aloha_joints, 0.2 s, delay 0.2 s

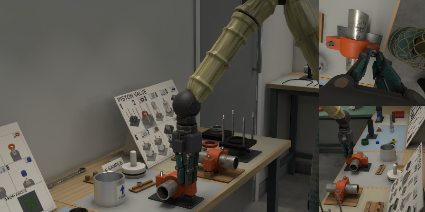R joints 154 18 22 127 141 41 154, 571 -141 94, 0 1 -100, -94 33 0, 16. Torso joints 505. Camera 169 1319 683, 31 -92 -23, -95 -31 -2
[2.693, 0.306, 0.384, 2.210, 2.469, 0.713, 2.694, 0.14, 0.505]

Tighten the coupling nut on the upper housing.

[2.696, 0.305, 0.385, 2.209, 2.473, 0.714, 2.700, 0.28, 0.505]
